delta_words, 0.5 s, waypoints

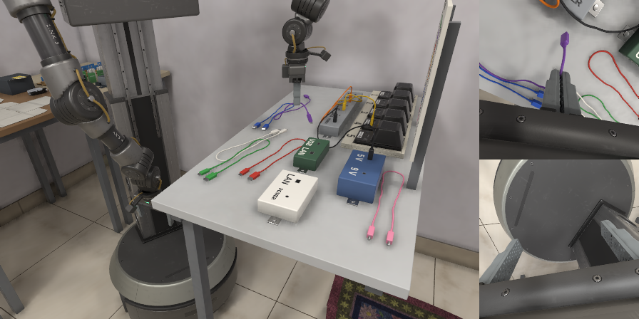R -333 733 912, -5 98 20, -94 -11 32, 110. L 167 335 974, 3 100 -2, -16 -1 -99, 2. Base. Camera 1239, -2 48 87, 100 4 0

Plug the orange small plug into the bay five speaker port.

R left 1 up 1 tipaway 0 L down 12 away 10 cw 18 tipright 2 close 2 B500500501
